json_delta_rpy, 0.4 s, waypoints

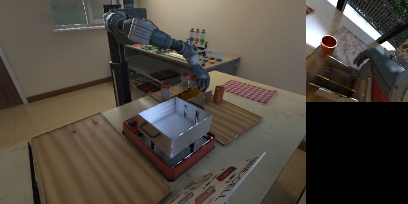R 607 -73 872, 0 1 -100, 91 -40 -1, 14, tips 15 32 124, 24 61 125, 6 61 125, -10 40 66, -22 39 59. Base. Camera 831 -929 1277, -47 72 -50, 84 54 -2

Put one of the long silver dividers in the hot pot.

{"arm": {"position": {"x": 1.4, "y": -2.6, "z": -30.0}, "rotation": {"roll": -0.1, "pitch": 0.9, "yaw": 0.0}, "thumb": {"thumb_x": 0.1, "thumb_y": -0.4, "thumb_z": -0.1}, "index": {"index_x": 0.1, "index_y": 0.2, "index_z": 0.1}, "middle": {"middle_x": -0.2, "middle_y": -0.1, "middle_z": -0.5}, "ring": {"ring_x": -0.1, "ring_y": 0.1, "ring_z": -0.8}, "little": {"little_x": 0.2, "little_y": 0.0, "little_z": 0.1}}}
